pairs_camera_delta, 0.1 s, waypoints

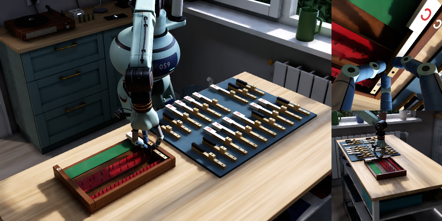R -61 113 1312, 7 81 58, 75 -43 51, 18, tips 0 -11 145, 18 8 146, -18 8 146. Base. Camera 837, -1 -85 -52

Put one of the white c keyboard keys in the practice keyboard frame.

position x=+0 y=+0 z=+0 rotation rx=+0.5 ry=-0.8 rz=+0.3 grip=+14 thumb thumb_x=+0 thumb_y=-14 thumb_z=+2 index index_x=+2 index_y=+4 index_z=+1 middle middle_x=-1 middle_y=+3 middle_z=+1 | base forward=+0 left=+0 turn_left=+0.0
